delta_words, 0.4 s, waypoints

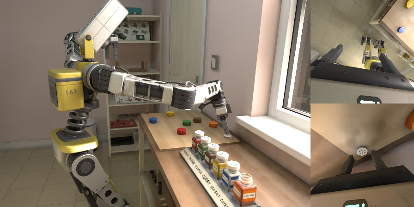R 333 398 1044, 30 95 -5, 19 0 98, 53. L -266 92 1455, 0 100 0, 58 0 -82, 110. Base. Camera 452, 0 25 97, 100 0 0

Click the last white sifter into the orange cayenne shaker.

R right 9 down 24 near 1 tipaway 0 B500500500
